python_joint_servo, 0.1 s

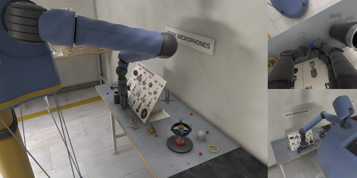R joints 77 20 -111 105 -69 -19 123, 593 1 23, 0 -1 -100, 62 78 -1, 6, tips 0 -16 177, 15 14 179, -15 12 178. Torso joints 871. Base. Camera -54 -1106 797, 49 74 -45, 82 -57 -3
arm.servo_j([1.339, 0.343, -1.937, 1.836, -1.207, -0.327, 2.145])
arm.gripper.move(0.006)
arm.move_thumb(0.000, -0.016, 0.177)
arm.move_index(0.015, 0.014, 0.179)
arm.move_middle(-0.015, 0.012, 0.178)
torso.move(0.871)
base.move(0.000, 0.000, 0.000)

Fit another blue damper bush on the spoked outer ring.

arm.gripper.move(0.005)
arm.move_index(0.015, 0.013, 0.178)
arm.move_middle(-0.015, 0.008, 0.178)
